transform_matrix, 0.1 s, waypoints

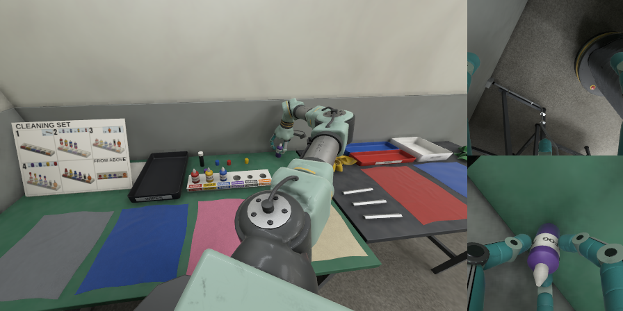R 76 -843 50, 6 -13 -99, 56 83 -7, 35, tips 0 -26 146, 21 12 146, -22 13 146. L 524 330 238, 0 0 -100, 0 -100 0, 142, tips 0 82 147, 71 -41 147, -71 -41 147. Base. Head -69 35. Camera 55 -84 518, 29 -76 -58, -93 -36 0
right matrix: -0.829 0.556 0.059 0.076 0.546 0.828 -0.129 -0.843 -0.121 -0.074 -0.990 0.050; gripper: 0.035; thumb: 0.000 -0.026 0.146; index: 0.021 0.012 0.146; middle: -0.022 0.013 0.146
left matrix: 1.000 0.000 -0.001 0.524 0.000 -1.000 0.000 0.330 -0.001 0.000 -1.000 0.238; gripper: 0.142; thumb: 0.000 0.082 0.147; index: 0.071 -0.041 0.147; middle: -0.071 -0.041 0.147
base: 0.000 0.000 0.000
head: -1.202 0.620

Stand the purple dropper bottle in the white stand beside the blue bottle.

right gripper: 0.029; thumb: 0.000 -0.023 0.146; index: 0.018 0.010 0.147; middle: -0.021 0.012 0.146
left matrix: 1.000 0.000 0.000 0.524 0.000 -1.000 -0.001 0.330 0.000 0.001 -1.000 0.238
head: -1.201 0.620
